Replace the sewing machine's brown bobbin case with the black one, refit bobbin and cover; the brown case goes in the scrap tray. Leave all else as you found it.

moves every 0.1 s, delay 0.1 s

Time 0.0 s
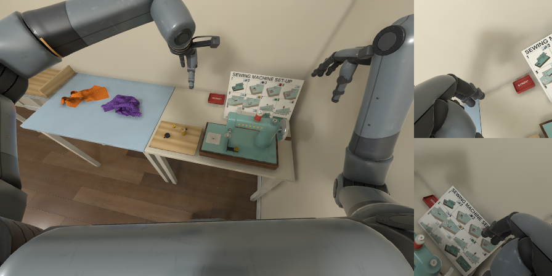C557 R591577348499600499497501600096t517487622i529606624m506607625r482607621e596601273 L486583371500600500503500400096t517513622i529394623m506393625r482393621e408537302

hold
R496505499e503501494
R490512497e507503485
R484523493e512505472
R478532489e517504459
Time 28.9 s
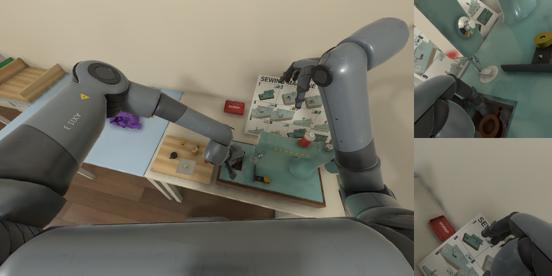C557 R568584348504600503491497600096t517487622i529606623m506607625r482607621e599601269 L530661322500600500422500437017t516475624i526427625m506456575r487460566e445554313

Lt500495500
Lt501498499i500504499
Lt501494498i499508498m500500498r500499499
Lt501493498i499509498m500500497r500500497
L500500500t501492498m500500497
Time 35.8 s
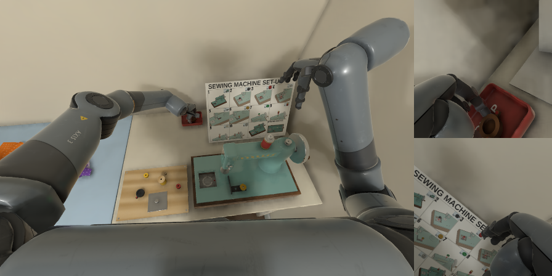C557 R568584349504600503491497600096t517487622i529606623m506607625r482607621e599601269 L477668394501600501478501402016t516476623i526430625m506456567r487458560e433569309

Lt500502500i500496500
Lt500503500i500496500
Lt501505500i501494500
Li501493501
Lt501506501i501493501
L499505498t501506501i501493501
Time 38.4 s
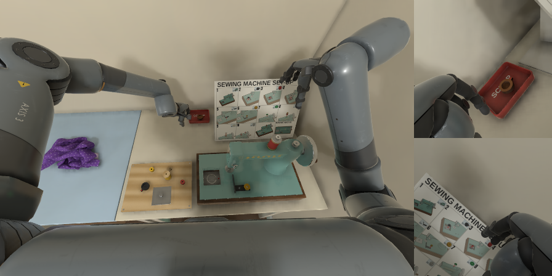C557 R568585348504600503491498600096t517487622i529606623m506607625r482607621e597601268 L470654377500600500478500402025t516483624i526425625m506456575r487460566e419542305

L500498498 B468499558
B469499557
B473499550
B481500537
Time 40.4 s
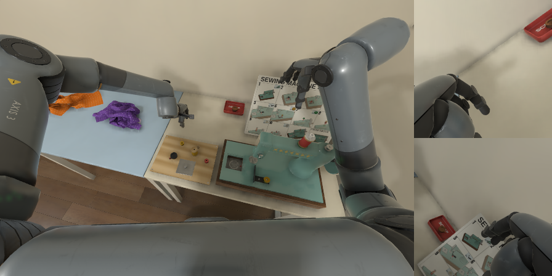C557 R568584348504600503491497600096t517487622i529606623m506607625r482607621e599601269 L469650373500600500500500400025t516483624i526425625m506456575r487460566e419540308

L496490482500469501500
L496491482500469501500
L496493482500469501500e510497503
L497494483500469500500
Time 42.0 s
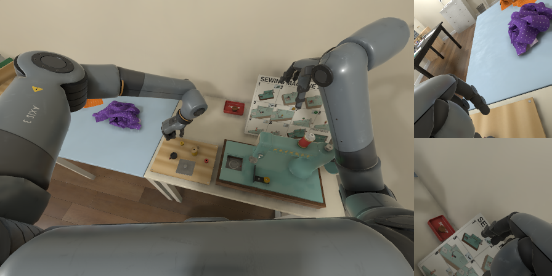C557 R568584348504600503491497600096t517487622i529606623m506607625r482607621e599601269 L462643344500600500596500529025t516483624i526425625m506456575r487460566e426550311

L495507485500470500500
L496509485500469500500
L496512486500469500500
L497515488500469500500
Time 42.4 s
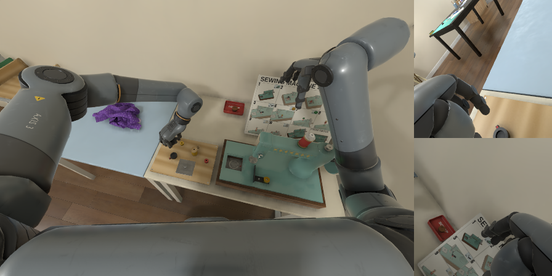C557 R568584348504600503491497600096t517487622i529606623m506607625r482607621e599601269 L461647338500600500573500569025t516483624i526425625m506456575r487460566e422557309

L498516490500470500500
L498519492500470500500
L498521494500470500500
L498521496500473500500
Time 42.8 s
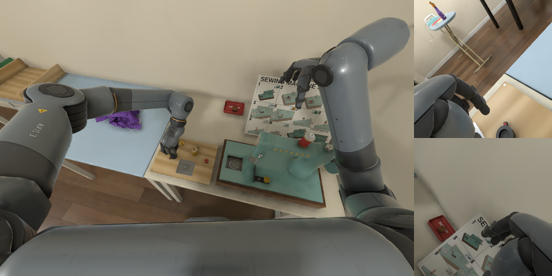C557 R568584348504600503491497600096t517487622i529606623m506607625r482607621e599601269 L460654334499600500534500594025t516483624i526425625m506456575r487460566e418565306

L499519498500477499500
L500517499500485499500
L500514499501492500500
L501508499
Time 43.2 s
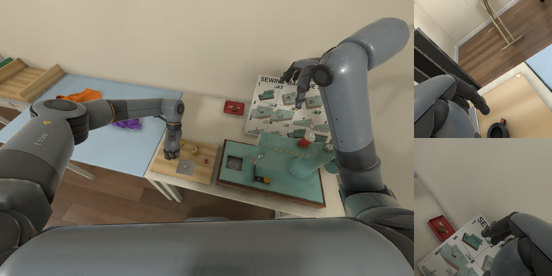C557 R568584348504600503491497600096t517487622i529606623m506607625r482607621e599601269 L460662333500600499506501600025t516483624i526425625m506456575r487460566e417571303

hold
hold
hold
L500504501500499500500
L501508502500498500500
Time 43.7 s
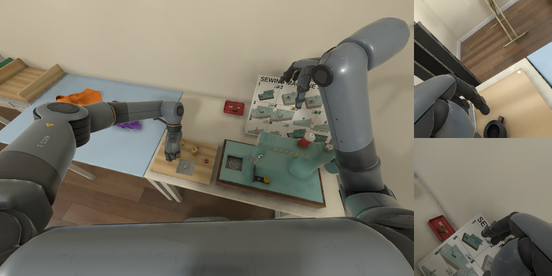C557 R568584348504600503491497600096t517487622i529606623m506607625r482607621e599601269 L460664333500600500504500600025t516483624i526425625m506456575r487460566e417572303

L502509501
L501506501t501497500i500503500
L500504500500500500500t500495500i499505500
Lt500495500i499505500
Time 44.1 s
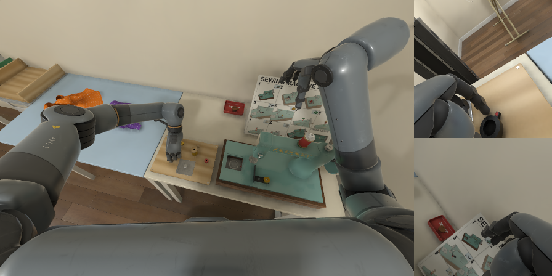C557 R568584348504600503491497600096t517487622i529606623m506607625r482607621e599601269 L460667334500600500502500600023t517481624i526427625m506456575r487460566e419574303

Lt500495500i500506500
Lt500494500i499506500
Li500503500
Lt501495499i500504499
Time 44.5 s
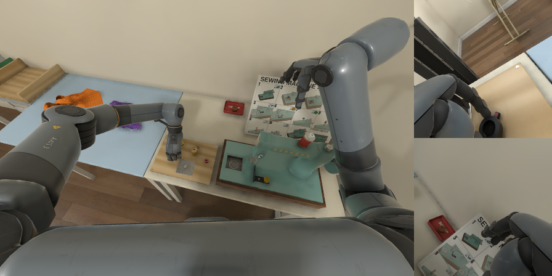C557 R568584348504600503491497600096t517487622i529606623m506607625r482607621e599601269 L460667334500600500502500600017t517479624i525432626m506456575r487460566e419573303

Lt501492498i500507498m500500498r500500498
Lt501488497i499511497m500500497r500500497
L500497500m500500497
L500492500t501488498i499511497m500500497r500500497
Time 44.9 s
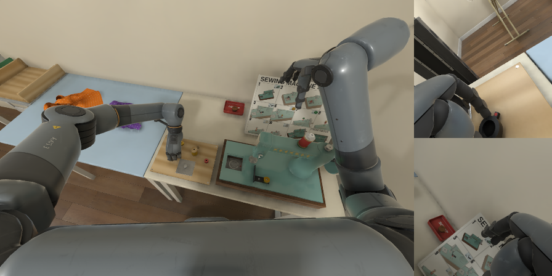C557 R568584348504600503491497600096t517487622i529606623m506607625r482607621e599601269 L460667334500600500502500600015t516477624i525433625m506456572r487460564e419573303

L500485500i499512497m500500497r500500497
L500482500t502489498m500500497r500500497e494485503
L500488500e497491502
Lm500500497r500500497e499498500
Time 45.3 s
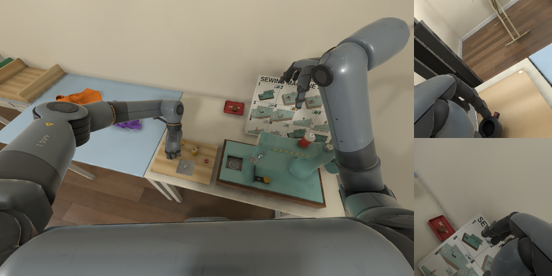C557 R568584348504600503491497600096t517487622i529606623m506607625r482607621e599601269 L460661334500600500502500600015t516477624i525433625m506456569r487460561e417569304

hold
hold
L500492500500506500500m500500497r500499499
L501484501500512500500
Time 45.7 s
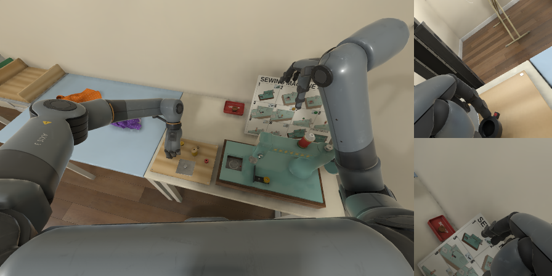C557 R568585348504600503491497600096t517487622i529606623m506607625r482607621e599601269 L460661333500600500503500600015t516477624i525433625m506456566r487460558e417568304

L503477502500519500500
L506473503500525500500t503489498m500499499r500499499
L509473506500529500500
L513475508499531500500
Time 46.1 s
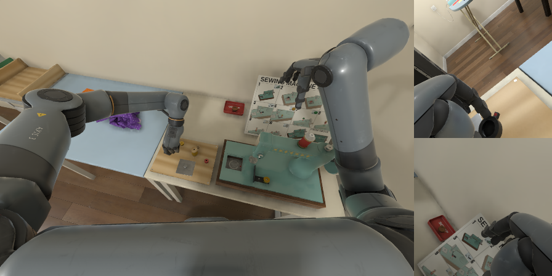C557 R568585348504600503491497600096t517487622i529606623m506607625r482607621e599601269 L462651335500600500534499594015t516477624i525433625m506456563r487458557e419561307

L516479509499531500500
L517483510500531500500
L518487511500531500500
L520490512500531500500
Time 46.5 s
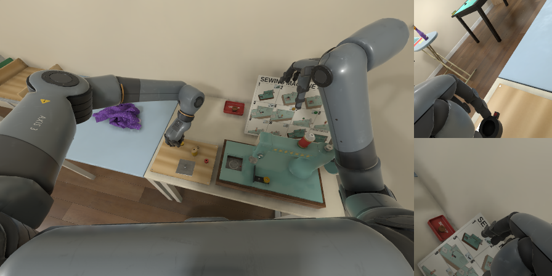C557 R568585348504600503491497600096t517487622i529606623m506607625r482607621e599601269 L468642339500600500573500568016t517477624i525433625m506455563r487458557e428554311

L521493511501531500500
L521495509501531500500
L521496505500531500500
L522496503500530500500
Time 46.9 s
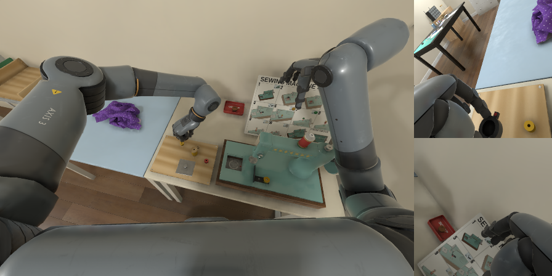C557 R568585348504600503491497600096t517487622i529606623m506607625r482607621e599601269 L477639343500600500596500527016t517477624i525433625m506455563r487458557e437549313

L522497500500531500500
L522498499501531500500
L521499497501530500500
L521499495500531499500
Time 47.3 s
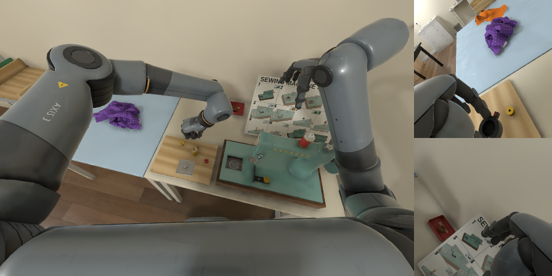C557 R568585348504600503491497600096t517487622i529606623m506607625r482607621e599601269 L487638343499600500598501481016t517477624i525433625m506455563r487458557e442545313

L521499494500531499500
L520500493500530500500
L520500492500530500500
L520500491500531499500
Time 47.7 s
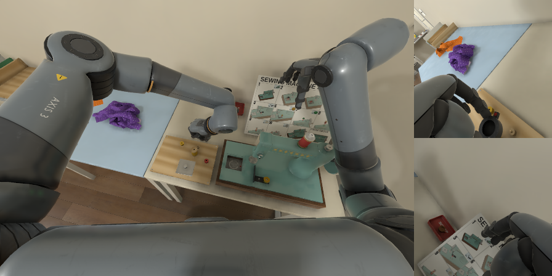C557 R568585348504600503491497600096t517487622i529606623m506607625r482607621e599601269 L496639340500600500579500439016t517477624i525433625m506455563r487458557e445540313

L519500490500531499500
L519501489500531500500
L519501489500531500500
L520501489500531499500
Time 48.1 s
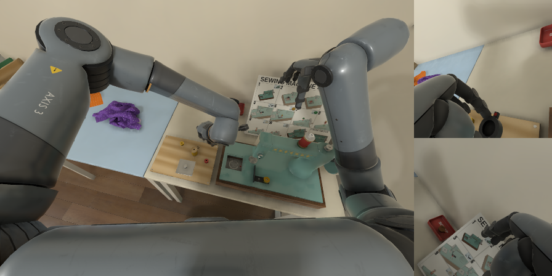C557 R568585348504600503491497600096t517487622i529606623m506607625r482607621e599601269 L504639336499600500542500409016t517477624i525433625m506455563r487458557e446536313

L520502488500530499500
L520503487500531499500
L520503487500531499500
L520503487500530499500
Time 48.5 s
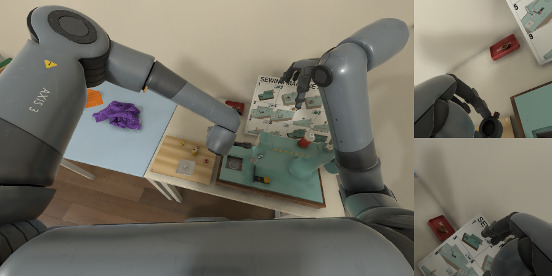C557 R568585348504600503491497600096t517487622i529606623m506607625r482607621e599601269 L513640331500600500497500400016t517477624i525433625m506455563r487458557e446532312

L521505487500531500500
L522507487500531500500
L523510486500531499500
L522513486500530499500
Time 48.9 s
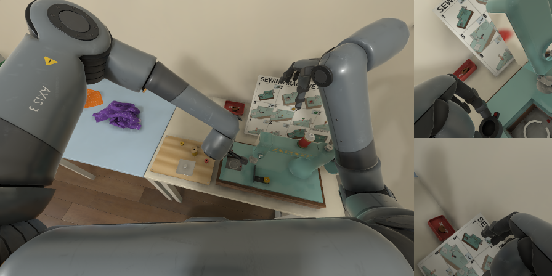C557 R568585348504600503491497600096t517487622i529606623m506607625r482607621e599601269 L523643326500600500452500412016t517477624i525433625m506455563r487458557e449532312

L518517488500527499500
L513520492500523499500
L507520495500515500500t501489498r500499500
L503516498500508500500
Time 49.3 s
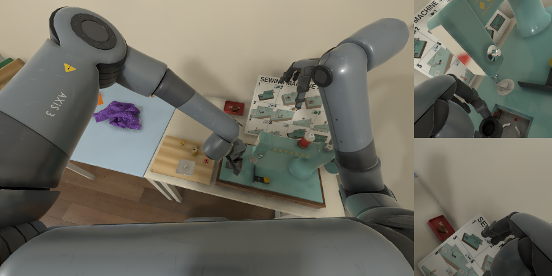C557 R568585348504600503491497600096t517487622i529606623m506607625r482607621e599601269 L530651321500600500422500437016t517477624i525433625m506455563r487458557e454536312

L500509500
hold
hold
hold
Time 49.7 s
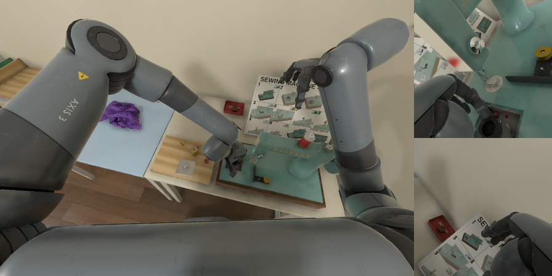C557 R568585348504600503491497600096t517487622i529606623m506607625r482607621e599601269 L530654321500600500420500440016t516477624i525433625m506455563r486457557e454538312

L500505500498500498500
L500510501496500496500
L499512501495500495500
L499511501496500496500
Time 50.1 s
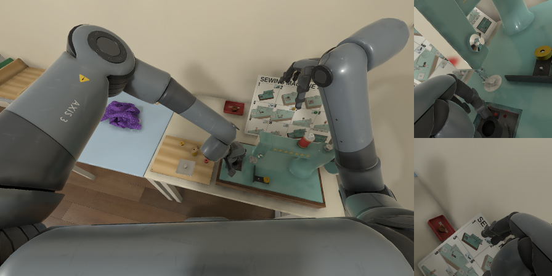C557 R568585348504600503491497600096t517487622i529606623m506607625r482607621e599601269 L530657321504600497420501440016t516477624i525433625m506455563r486457557e452542313

L499510500497500497500
L500508500
L500504501
L499502501501500501500
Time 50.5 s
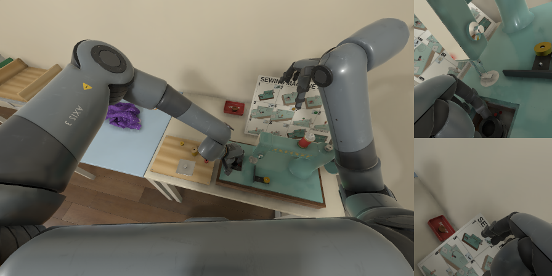C557 R568585348504600503491497600096t517487622i529606623m506607625r482607621e599601269 L530661321507599493420502440016t516477624i525433625m506455563r486457557e450546313

L500501500504500503500
L501501498507500505500t501491499i499509498
L501500498506500504500t501497499i500503499
L501501499t500501500i500499500
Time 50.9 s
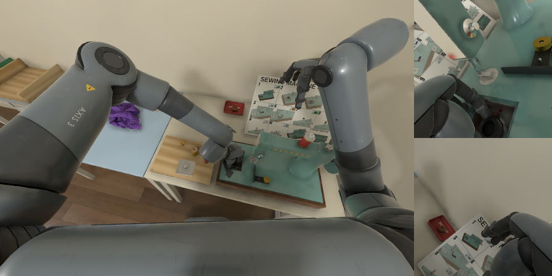C557 R568585348504600503491497600096t517487622i529606623m506607625r482607621e599601269 L530661321502600500420502440016t516477624i525434625m506455563r486457557e453546313

Li500498500
Lt500501500i500498500
L499501500t500502500i500498500
Lt501505500i501494500m500500502r500501501
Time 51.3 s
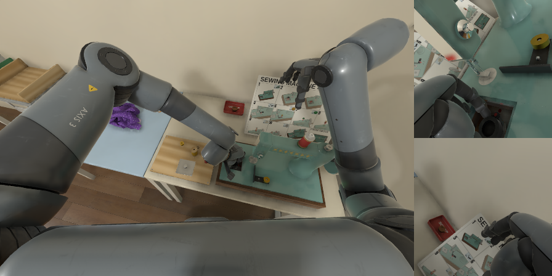C557 R568585348504600503491497600096t517487622i529606623m506607625r482607621e599601269 L530661321502600500420502440019t516479624i526431625m506455563r486457557e453546313

Lt501505500i501493500m500501506r500501505
Lt501504500m500502507r500502506
L500496500i500499500m500501507r500502506
L500488500t501502500m500500505r500501505
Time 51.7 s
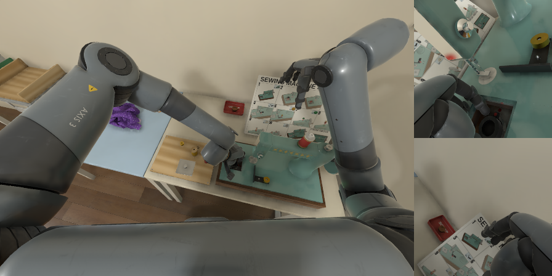C557 R568585348504600503491497600096t517487622i529606623m506607625r482607621e599601269 L530661321502600500420501440025t517483624i526425625m506457570r487459562e453545313

L499480501t500493500i499506500m500499504r500500504e501478499
L496475501t500487500i499511500e500472498
L487476502t500487500i499513500e491474498
L474481506t500488500e477480499
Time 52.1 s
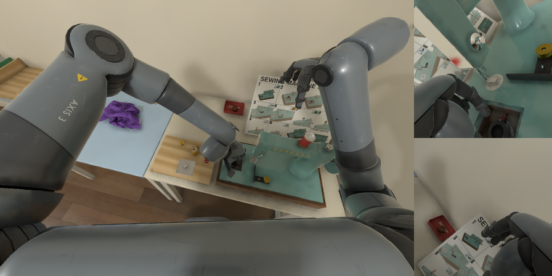C557 R568584348504600503491497600096t517487622i529606623m506607625r482607621e598601269 L529652322502600501420502440014t517475624i525433625m506456574r487460567e451535312

L462489509499499501500t500497500i499507500
L454495511499498501500t500496500
L454503510t500497499i500505499e455502496
L458513509500498500500t500498500i500501500e452517495
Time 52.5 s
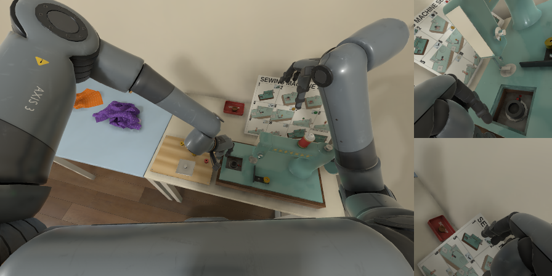C557 R568585348504600503491497600096t517487622i529606623m506607625r482607621e599601269 L512648326501600500421501439002t517468624i525442625m506456575r487459567e435532311

L466522508500498501500t500498500i500499500e460526495
L478527505e472534496
L489527503e483533498
L496523500500499500500e490528497
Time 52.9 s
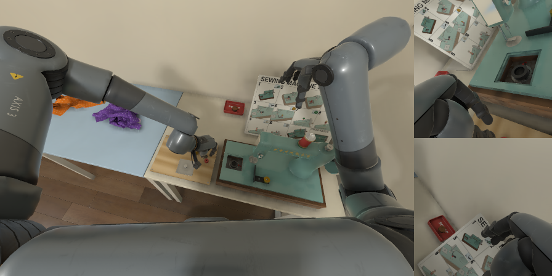C557 R568584348504600503491497600096t517487622i529606623m506607625r482607621e599601269 L499658328500600500422500438000t517466624i525442625m506456575r487459567e422544309

L500514500e495518498
L500506500e498508499
Le498503499
hold
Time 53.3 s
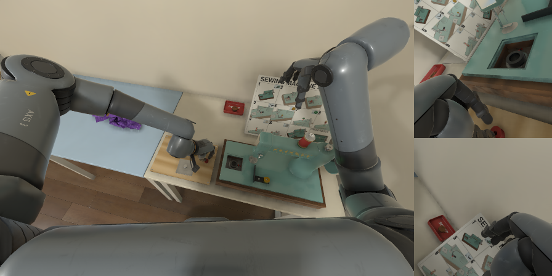C557 R568584348504600503491497600096t517487622i529606623m506607625r482607621e599601269 L499663328500600500422500437000t517465624i525441625m506456575r487459567e420549309

hold
L499505500
L499509499
L499508499
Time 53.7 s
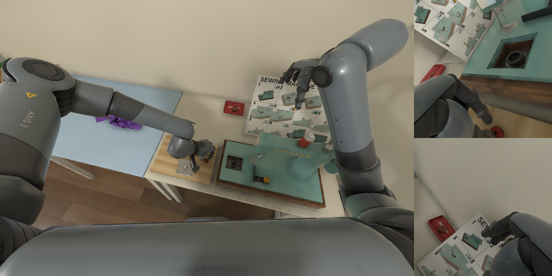C557 R568585348504600503491497600096t517487622i529606623m506607625r482607621e599601269 L498665328500600500422500437000t517465624i525441625m506456575r487459567e420552309

L499505500
Lt500501500
hold
Lt500498500i500501500
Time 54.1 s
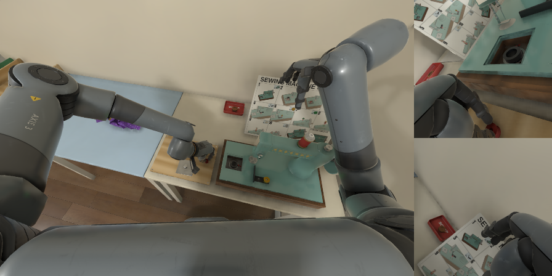C557 R568585348504600503491497600096t517487622i529606623m506607625r482607621e599601269 L498666328500600500422500437000t517465623i525441625m506456575r487459567e420552309

Lt500496500
hold
Lt500495500
Lt500495500
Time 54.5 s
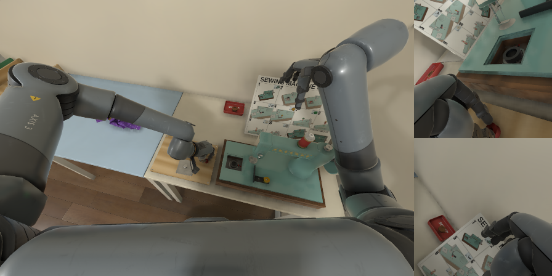C557 R568585348504600503491497600096t517487622i529606623m506607625r482607621e599601269 L498666328500600500422500437000t517463624i525441625m506456575r487459567e420552309

L500503501t500497499i500503499
Lt500495498i499507498m500500499r500500499
Lt501493497i499511496m500500497r500500497
Lt501492498i499510497
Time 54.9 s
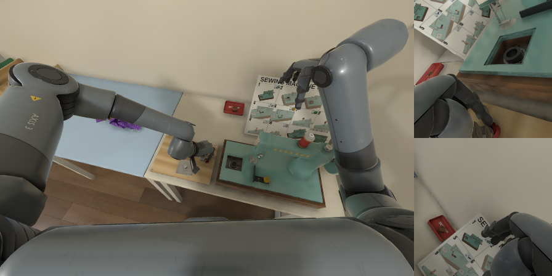C557 R568585348504600503491497600096t517487622i529606623m506607625r482607621e599601269 L499666328501600500422500437000t516460623i524445624m506456573r487459565e420552309

L499502499m500500497r500500497
L499501499m500500497r500500497
L499497499m500500497r500500497
L499493500
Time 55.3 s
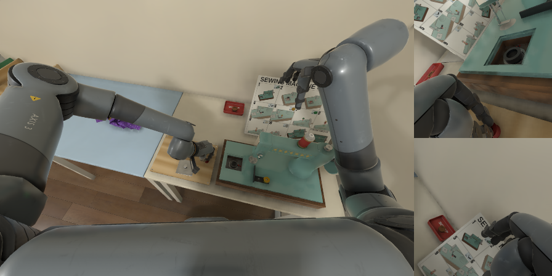C557 R568585348504600503491497600096t517487622i529606623m506607625r482607621e599601268 L498665328500600500422500437000t516459623i524446625m506456569r487459561e420552309

L499487500t501494497i499506497m500500497r500500497
L500484500t501497498i500504498m500500497
L500488499t501498499i500503499r500499499
Lm500500501
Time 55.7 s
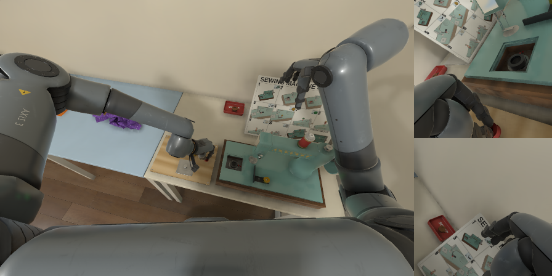C557 R568585348504600503491497600096t517487622i529606623m506607625r482607621e599601269 L498660328500600500422500437000t516460623i524446624m506456566r487459559e419547309

Lr500499501
Lr500500501
L501499500
L505493499
L511485498
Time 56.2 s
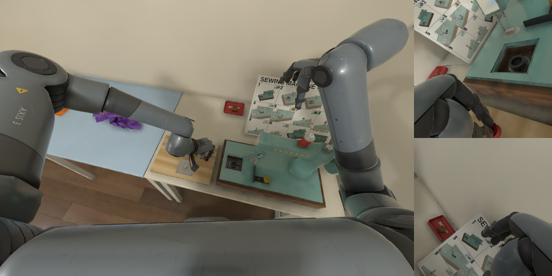C557 R568585348504600503491497600096t517487622i529606623m506607625r482607621e599601268 L499659328500600500422500437000t516460623i524446625m506456568r487459560e420546309

L520477496
L528472494
L537474491
L543480490
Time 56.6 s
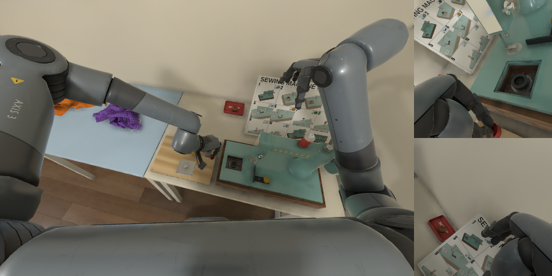C557 R568585348504600503491497600096t517487622i529606623m506607625r482607621e599601268 L508649326500600500422500437000t516460623i524446625m506456568r487459560e427539311

L544491491
L541502492
L530513493
L519520495t501496499m500500501r500500501
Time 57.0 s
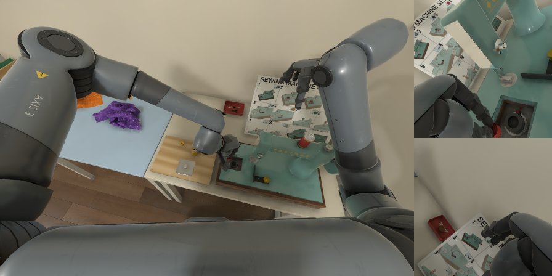C557 R568585348504600503491497600096t517487622i529606623m506607625r482607621e598601269 L526647322500600500422500437000t516460623i524446625m506456568r487459560e440543313

L509520498i500504499
L502516499m500500499r500500499
L499509500t501495499i500504498
Li500504498m500500498
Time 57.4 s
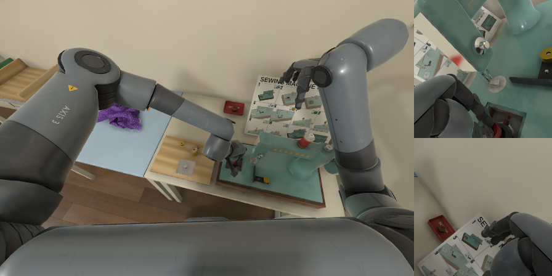C557 R568585348504600503491497600096t517487622i529606623m506607625r482607621e599601268 L530655321500600500422500437000t516460623i524446625m506456568r487459560e443549313

hold
Lr500499499
L500500500
L500502500
L500504500
